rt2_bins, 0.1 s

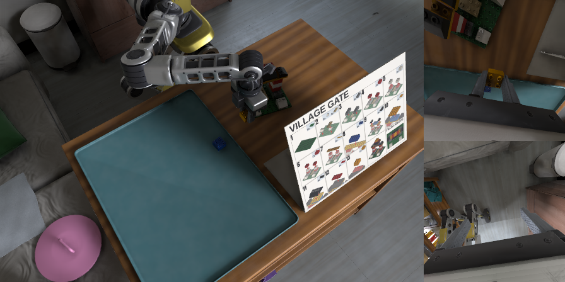R 281 -371 887, 0 0 -100, 0 -100 0, 110. L 21 617 891, 0 0 -100, 5 100 0, 31. Base. Camera 408 1064 1735, -25 -44 -86, -83 56 -4

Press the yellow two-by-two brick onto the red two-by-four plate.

0 128 128 128 128 128 128 0 115 119 136 127 128 122 207 128 128 128
